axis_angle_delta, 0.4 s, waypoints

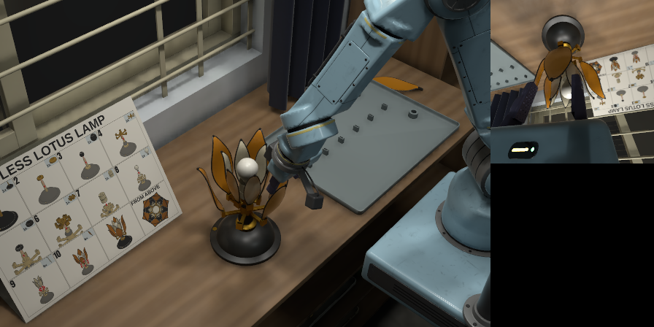R 369 268 251, 31 3 -95, 5 100 5, 57. Base. Camera -196 982 1139, 49 -55 -67, -73 -68 2

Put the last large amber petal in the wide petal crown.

position: -0.1 0.0 3.0; rotation: -0.55 0.83 0.13 0.1
base: 0.0 0.0 0.0
